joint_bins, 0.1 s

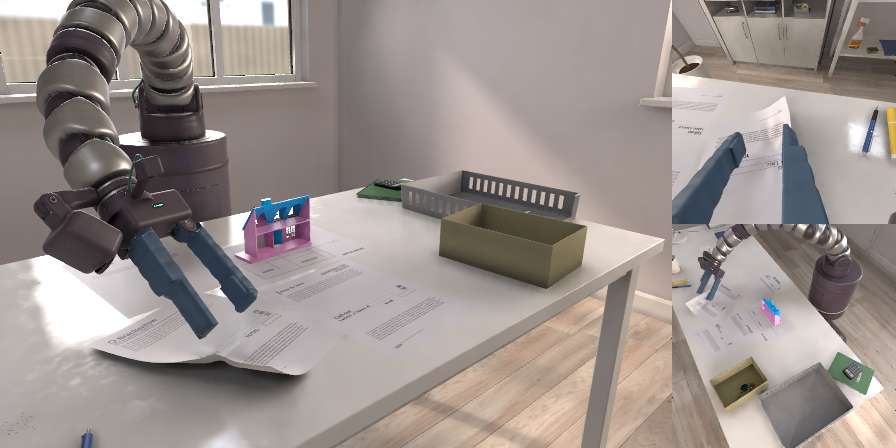R joints 22 23 11 14 -127 -14 -103, 785 -295 71, 71 21 -68, 34 -94 7, 65. Torso joints 113. Camera 1323 -535 381, -73 61 -31, 64 77 0

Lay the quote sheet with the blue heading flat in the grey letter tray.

126 130 130 126 131 127 123 144 128
